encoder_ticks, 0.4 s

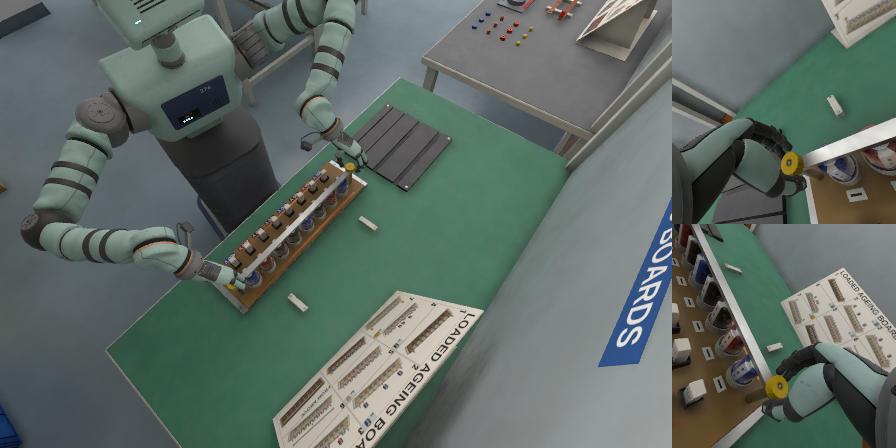R joints 83 66 -51 93 101 -74 31, 642 -200 100, 0 0 -100, 82 57 0, 36, tips 12 15 105, 20 63 106, 6 64 106. L joints 140 69 -126 120 95 -81 138, 553 239 101, 0 0 -100, -82 -57 0, 35, tips 13 -15 105, 20 -63 105, 5 -63 105. Torso joints 121. Base. Camera 989 -126 832, -38 26 -89, 62 78 -3
2988,2803,1466,3109,3198,1209,2402,36,12,15,105,20,63,106,6,64,106,3644,2838,615,3415,3128,1123,3613,35,13,-15,105,20,-63,105,5,-63,105,121,0,0,2048

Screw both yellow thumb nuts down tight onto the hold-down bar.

2988,2803,1466,3108,3198,1209,2403,24,12,21,105,20,57,106,6,58,106,3644,2838,615,3415,3128,1123,3612,24,13,-22,105,20,-58,105,5,-58,105,121,0,0,2048
